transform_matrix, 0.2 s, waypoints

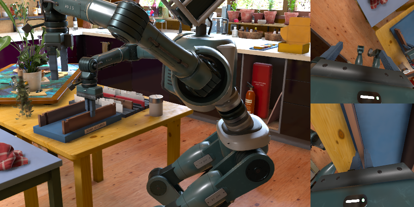R 464 -165 72, 0 0 -100, 82 -57 0, 11. L 483 196 330, 0 0 -100, 0 -100 0, 110. Base. Camera 184 1298 564, 0 -96 -29, -100 0 0
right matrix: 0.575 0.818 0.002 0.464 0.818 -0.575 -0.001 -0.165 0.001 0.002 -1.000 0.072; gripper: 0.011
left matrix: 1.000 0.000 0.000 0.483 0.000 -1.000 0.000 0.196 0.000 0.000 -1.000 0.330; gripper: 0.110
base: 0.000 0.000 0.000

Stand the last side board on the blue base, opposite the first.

right matrix: 0.575 0.818 0.001 0.465 0.818 -0.575 -0.005 -0.165 -0.003 0.004 -1.000 0.070; gripper: 0.000
left matrix: 1.000 -0.001 0.000 0.482 -0.001 -1.000 0.000 0.196 0.000 0.000 -1.000 0.330
